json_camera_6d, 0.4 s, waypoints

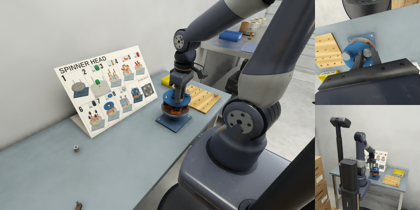R 89 -29 638, -3 80 59, -56 48 -67, 24. Base. Camera 1314, 3 -80 -60
{"arm": {"position": [0.089, -0.029, 0.638], "rotation": [0.826, 0.354, -0.439, -0.563, 0.478, -0.674], "gripper": 0.024}, "base": [0.000, 0.000, 0.000]}

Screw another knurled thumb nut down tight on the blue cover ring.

{"arm": {"position": [0.088, -0.029, 0.638], "rotation": [0.985, 0.123, -0.121, -0.170, 0.584, -0.794], "gripper": 0.035}, "base": [0.000, -0.001, 0.000]}
